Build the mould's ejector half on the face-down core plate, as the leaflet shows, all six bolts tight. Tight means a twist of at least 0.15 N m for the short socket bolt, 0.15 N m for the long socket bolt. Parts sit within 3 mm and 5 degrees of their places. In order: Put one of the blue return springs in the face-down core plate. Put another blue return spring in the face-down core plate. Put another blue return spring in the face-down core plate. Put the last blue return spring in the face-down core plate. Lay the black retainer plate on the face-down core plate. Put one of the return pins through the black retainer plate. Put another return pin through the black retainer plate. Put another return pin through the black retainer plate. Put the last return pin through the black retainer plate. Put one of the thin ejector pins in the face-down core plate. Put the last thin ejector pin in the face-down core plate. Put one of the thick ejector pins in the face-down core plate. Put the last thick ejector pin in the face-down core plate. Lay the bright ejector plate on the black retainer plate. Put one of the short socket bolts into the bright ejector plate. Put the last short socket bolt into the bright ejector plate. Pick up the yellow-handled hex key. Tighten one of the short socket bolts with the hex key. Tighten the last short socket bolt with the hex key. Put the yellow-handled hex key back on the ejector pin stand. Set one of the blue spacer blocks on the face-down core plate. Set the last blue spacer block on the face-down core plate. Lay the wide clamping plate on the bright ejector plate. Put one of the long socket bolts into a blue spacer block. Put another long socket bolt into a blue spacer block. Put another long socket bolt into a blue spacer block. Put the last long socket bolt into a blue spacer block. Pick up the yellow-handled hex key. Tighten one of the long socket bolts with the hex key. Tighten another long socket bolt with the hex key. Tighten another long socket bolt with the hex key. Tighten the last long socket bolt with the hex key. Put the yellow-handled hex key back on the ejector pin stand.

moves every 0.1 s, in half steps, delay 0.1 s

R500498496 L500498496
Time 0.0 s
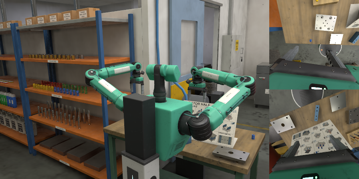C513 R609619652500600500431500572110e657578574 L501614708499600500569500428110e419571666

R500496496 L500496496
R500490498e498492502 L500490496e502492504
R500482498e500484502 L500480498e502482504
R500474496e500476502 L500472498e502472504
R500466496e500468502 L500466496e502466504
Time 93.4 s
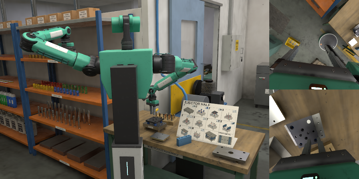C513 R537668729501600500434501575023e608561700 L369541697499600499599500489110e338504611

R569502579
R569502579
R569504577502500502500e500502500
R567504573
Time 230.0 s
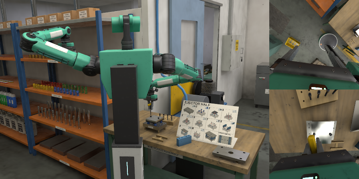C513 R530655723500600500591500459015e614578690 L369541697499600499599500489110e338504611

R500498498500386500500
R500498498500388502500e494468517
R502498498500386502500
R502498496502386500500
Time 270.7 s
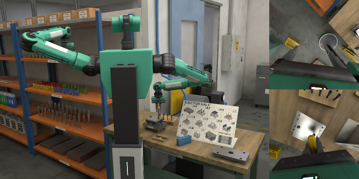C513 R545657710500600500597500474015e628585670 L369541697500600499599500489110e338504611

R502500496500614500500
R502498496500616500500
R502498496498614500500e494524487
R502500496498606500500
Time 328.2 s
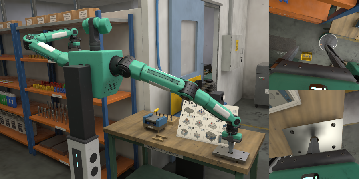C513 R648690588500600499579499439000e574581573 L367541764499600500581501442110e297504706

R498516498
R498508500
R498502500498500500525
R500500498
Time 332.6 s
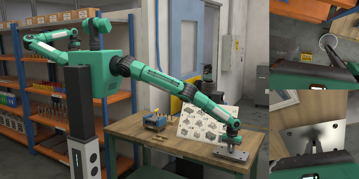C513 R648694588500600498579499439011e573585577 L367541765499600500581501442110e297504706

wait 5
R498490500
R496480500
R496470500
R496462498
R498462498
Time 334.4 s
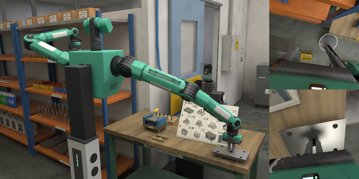C513 R648692588499600499579500439011e573581573 L368541764499600500581501442110e297504705

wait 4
R496476500
hold
hold
hold
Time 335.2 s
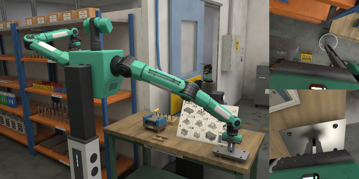C513 R648692588500600499579500439011e573581573 L368541764499600500581501442110e297504705

hold
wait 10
R490456503
R483434510
R463424524
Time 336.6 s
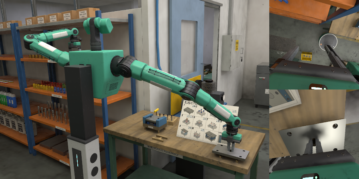C513 R647689588499600499579500439011e573580572 L368541764499600500581501442110e297504705

R438428541
R424438555502502500500
R421442566
R422448571
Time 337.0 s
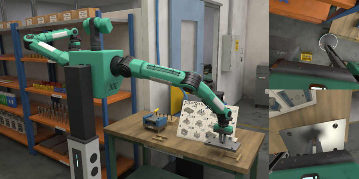C513 R635679598501600499579499438011e573565562 L367541764499600500581501442110e297504705

R420452576500500502500
R420454578
R419454582502500502500
R421456584
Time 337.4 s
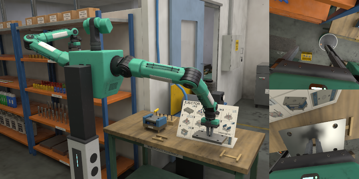C513 R617673616500600498578499437011e572559558 L368541764499600500581501442110e297504705

R421456586502500500500
R423458585
R424460587502500502500
R424462587
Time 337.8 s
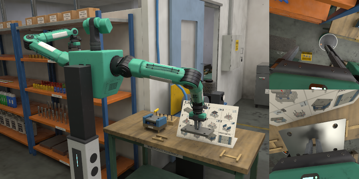C513 R603668632501600499578499437011e573561560 L367541765499600500581501442110e297504705

R424462587
R423462585502500500500e512524535
R423462583e513528545
R425464585e512534549
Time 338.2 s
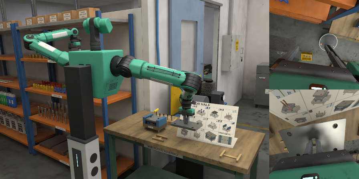C513 R588664650501600499577499436011e575567567 L368541765499600500581501442110e297504705

R425466585
R427466585
R426464587502500502500
R426464587
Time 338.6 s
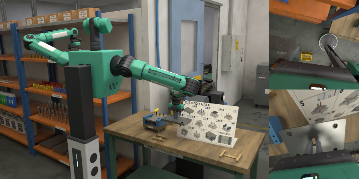C513 R573661669501600499577499436011e577577579 L368541765499600500581501442110e297504705

R427466585
R426466587
R426466587e497532593
R429466585502500500500e495526595
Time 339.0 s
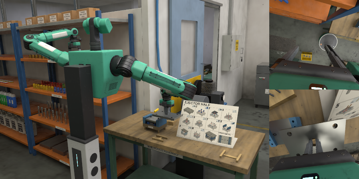C513 R558658689500600499577499436011e577587597 L367541765499600500581501442110e297504705

R433468580
R434468576
R443470565
R452482554
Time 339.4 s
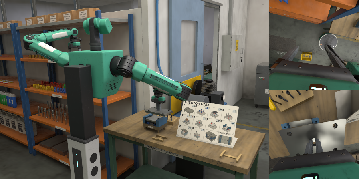C513 R544656706501600499576499435011e574594617 L367541765499600499581501442110e297504705

R461496545
R475516525
R487526512
R496522500
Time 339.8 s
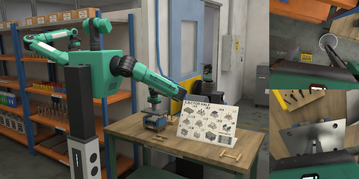C513 R537661715501600500576499435011e570598628 L367541765499600499581500442110e297504705

R500506496
R500494496
R498488496
hold
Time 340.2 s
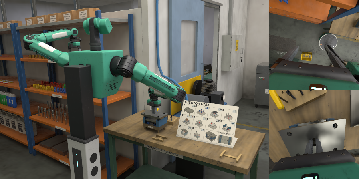C513 R537666715501600500576500436011e568601628 L367541765499600499581501442110e297504705

hold
hold
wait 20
R500482498500502500500
R502486498
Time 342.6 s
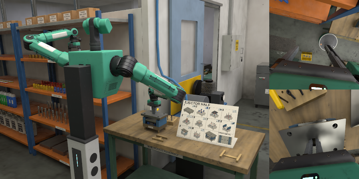C513 R537666715500600500576499435011e568601628 L367541765499600499581500442110e297504705

R502488498498502500500
R502488498
R500488498
R498488496
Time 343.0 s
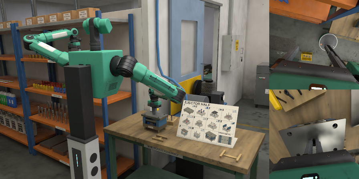C513 R538668716500600499576499434011e568601629 L367541765499600499581500442110e297504705

R498488496
R500488498
R500486498
hold
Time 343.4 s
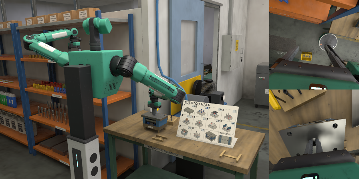C513 R537669715500600499576499435011e567602629 L367541765499600499581500442110e297504705

hold
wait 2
R500484496500500500494
R500484496500500500494
hold
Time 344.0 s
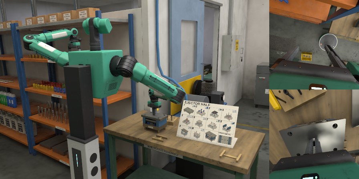C513 R538668716500600499576499435001e567601629 L367541765499600499581500442110e297504705

R499506494
hold
hold
hold
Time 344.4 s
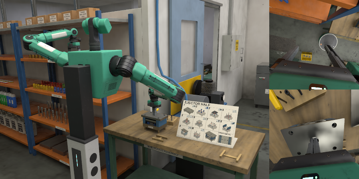C513 R537668716500600499576499435000e567601629 L367541765499600499581500442110e297504706

R500498496
hold
hold
R502498496
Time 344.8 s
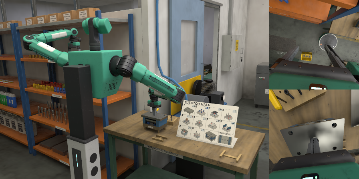C513 R537668715500600499576499435000e567601629 L366541765499600499581500442110e297504705

hold
R502498496
hold
hold
R500490496
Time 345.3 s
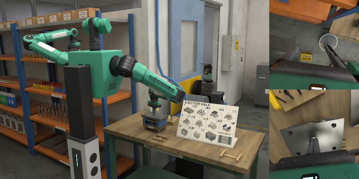C513 R538668715500600499576499435000e568601629 L367541765499600499581500442110e297504705

R500482496
R502476498
R504472500
R517464508
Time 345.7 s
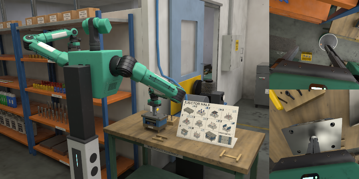C513 R538665715500600499576499435000e568600628 L367541765499600499581500442110e297504705

R533464520500500500521
R556484536
R572506548502498500500
R583516553
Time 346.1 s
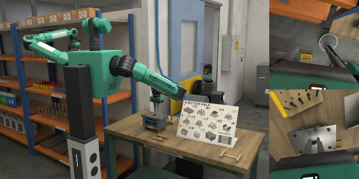C513 R545659720500600499576499435021e570597631 L366541765499600500581500442110e297504705

R585516555502498500500
R583516553
R580516551502498498500
R570512544502496498500
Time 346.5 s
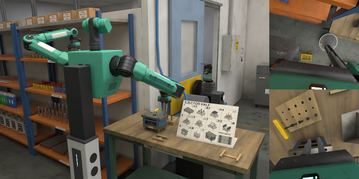C513 R565664733500600499577499436021e567594643 L367541765499600500581500442110e297504705

R558512536
R548518529
R535526520
R519524510
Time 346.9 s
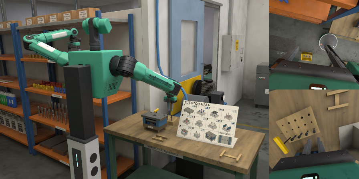C513 R576667741500600499578499437021e564593650 L367541765499600499581500442110e297504705

R508520503
R504514500
R500506498
hold
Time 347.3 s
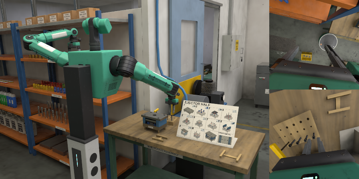C513 R579672742500600499578499437021e562594654 L367541765499600499581500442110e297504705

hold
hold
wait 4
R500508498
R500516496
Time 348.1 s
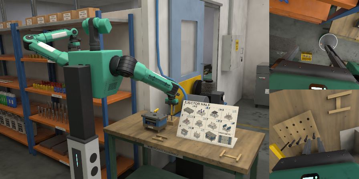C513 R579672742501600500578499437021e561594654 L367541765499600499581500442110e297504705

R498522496
R500522498
R500520498
R500514496
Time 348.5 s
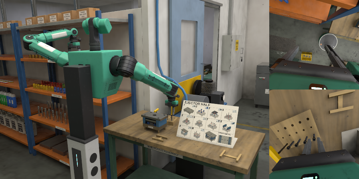C513 R579677743501600499578499437021e560596655 L367541765499600499581500442110e297504705

R500508496
hold
hold
R500496498500500500479
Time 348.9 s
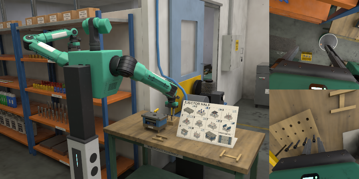C513 R578679742501600499578499437021e559597655 L367541765499600499581500442110e297504705

hold
hold
hold
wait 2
R502486496
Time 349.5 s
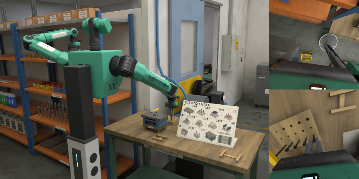C513 R578679743501600499578499437012e559596655 L367541765499600499581500442110e297504705

R502472496
R502462496
R500456496
R500442496
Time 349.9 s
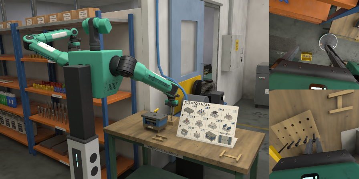C513 R579673742501600499578499437012e562594653 L367541765499600499581500442110e297504705

R494432497
R477430493
R458436489
R436448487
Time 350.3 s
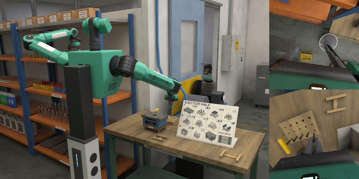C513 R576661742501600500578499437012e566590651 L367541765499600499581500442110e297504705

R420462485
R411468482
R407468481
R409468482
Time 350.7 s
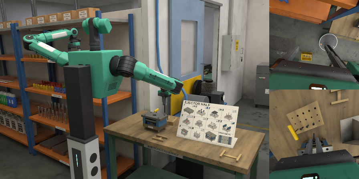C513 R560651740501600500578499437012e568590647 L367541765499600499581500442110e297504705

R411470482
R424474485
R434478486498498502500
R446486488
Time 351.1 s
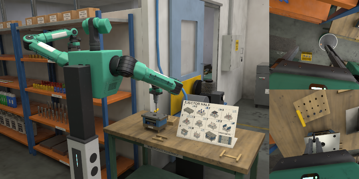C513 R541645737501600500578499437012e567591647 L366541765499600499581500442110e297504705

R459498491
R473508493
R487512495
R498510496
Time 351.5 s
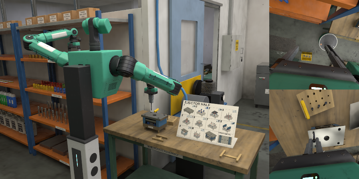C513 R532645735500600499578499438012e565593649 L367541765499600499581500442110e297504705

R500504498
hold
hold
hold
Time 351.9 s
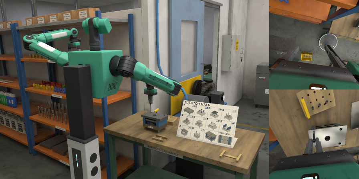C513 R531646735500600499578499438012e565593649 L367541765499600499581500442110e297504705

hold
hold
R502500496
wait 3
R500500498
R502504500502502498500
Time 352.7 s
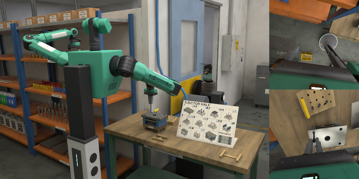C513 R531646735500600499578499438012e565593649 L367541765499600499581500442110e297504705

R502508500
R502510498
R500510496
R500510496
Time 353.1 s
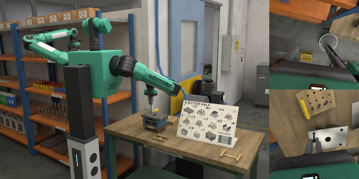C513 R532648735501600500578499437012e565594649 L367541765499600499581500442110e297504705

R500508498
R502508498
R502510496
R502510496
